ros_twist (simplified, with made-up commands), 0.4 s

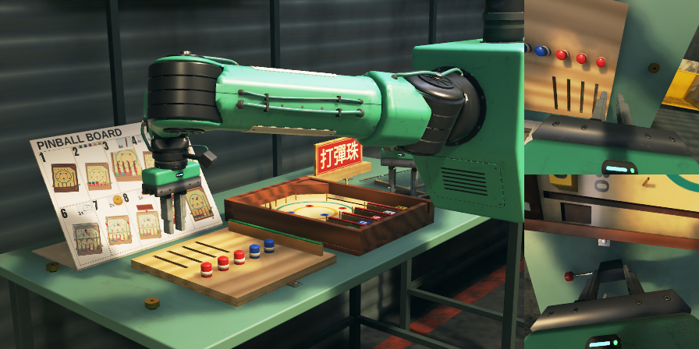R 456 -338 20, 0 0 -100, 96 27 0, 44. L 527 398 97, 0 0 -100, 2 100 0, 18. Base. Camera -506 1270 519, 66 -72 -23, -74 -67 -2

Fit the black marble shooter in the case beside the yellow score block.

right_twist: {linear: {x: -0.007, y: 0.008, z: 0.096}, angular: {x: 0.00, y: 0.00, z: -0.04}}
right_gripper: {position: 0.034}
left_twist: {linear: {x: 0.000, y: 0.000, z: 0.000}, angular: {x: 0.00, y: 0.00, z: 0.00}}
left_gripper: {position: 0.018}
cmd_vel: {linear: {x: 0.000, y: 0.000}, angular: {z: 0.000}}
